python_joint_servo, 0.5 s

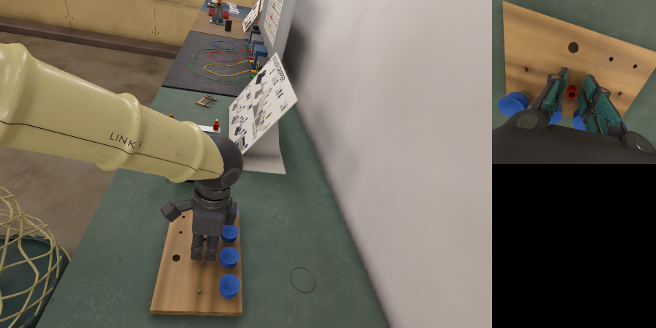R joints 133 28 26 94 -47 -56 37, 801 -267 897, -1 0 -100, 11 99 0, 29. Torso joints 536. Camera 762 -584 1390, 21 75 -62, 98 -13 17
arm.servo_j([2.318, 0.486, 0.452, 1.641, -0.820, -0.984, 0.639])
arm.gripper.move(0.029)
torso.move(0.536)

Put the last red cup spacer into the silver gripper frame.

arm.servo_j([2.319, 0.486, 0.453, 1.640, -0.819, -0.986, 0.639])
arm.gripper.move(0.000)
